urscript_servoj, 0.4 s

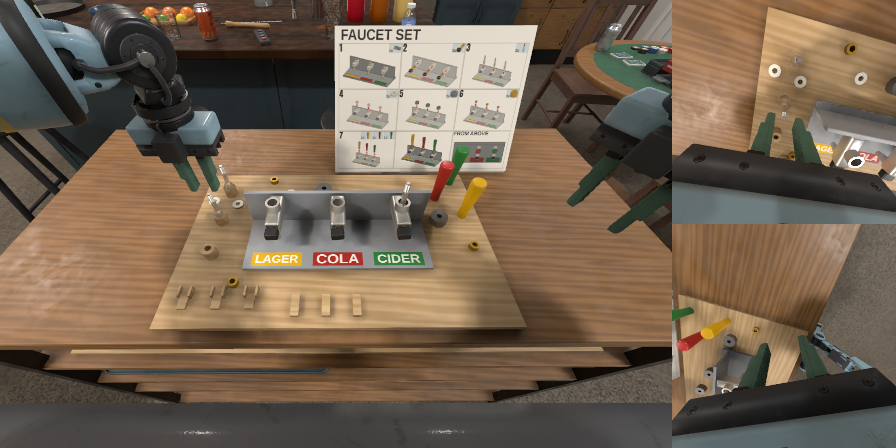R joints 152 66 -108 119 -70 97 -68, 405 -324 194, 0 0 -100, -86 -50 0, 40. L joints 133 41 -106 94 -77 86 -129, 537 232 117, 0 0 -100, 0 -100 0, 25. Torso joints 417. Base. Head 0 51. Camera 185 0 438, 63 0 -78, 0 -100 0
servoj([2.6518, 1.1575, -1.8834, 2.0828, -1.2281, 1.6892, -1.1916]) # right
rq_move(162) # right
servoj([2.3284, 0.7187, -1.8473, 1.6419, -1.3436, 1.4935, -2.2570]) # left
rq_move(196) # left
set_torso([0.417])
set_base([0.000, 0.000, 0.0000])
set_head([-0.0010, 0.8909])

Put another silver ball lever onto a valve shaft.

servoj([2.6562, 1.1579, -1.8806, 2.0827, -1.2254, 1.6928, -1.1913]) # right
servoj([2.2850, 0.7204, -1.8863, 1.6649, -1.3848, 1.4216, -2.2403]) # left
set_torso([0.415])
